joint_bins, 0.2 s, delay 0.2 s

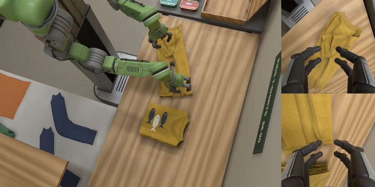R joints -5 -23 61 64 35 -96 14, 540 -135 881, 35 13 -93, 87 32 37, 31, tips 19 -24 147, 18 23 147, -18 24 147, -18 -24 146. L joints -30 -16 23 112 100 161 5, 360 78 900, 9 11 -99, 62 77 14, 39, tips 18 28 147, 18 -27 147, -18 -27 147, -18 27 147. Torso joints 770. Base. Camera 657 -511 2052, -25 23 -94, 93 33 -17

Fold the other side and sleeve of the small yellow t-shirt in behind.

128 128 128 128 128 128 128 62 128 128 128 128 128 128 128 128 128 128 128 128 141 133 117 128 148 117 128 67 128 126 127 128 131 127 128 131 127 128 125 127 128 128 128 128
